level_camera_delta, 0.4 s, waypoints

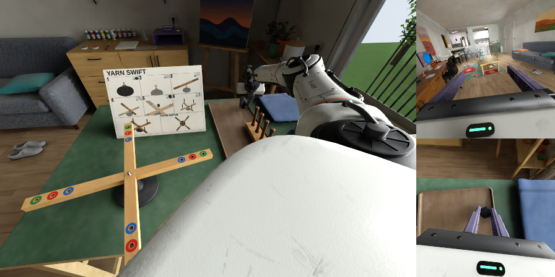R 205 505 804, 2 88 48, 100 0 -5, 30. L -321 150 -659, -98 7 17, 17 0 99, 128. Base. Head -55 44. Camera 538, 0 69 72, 100 0 0

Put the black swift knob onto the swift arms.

R486471485500496500470 L500500500 B500500500 E501500
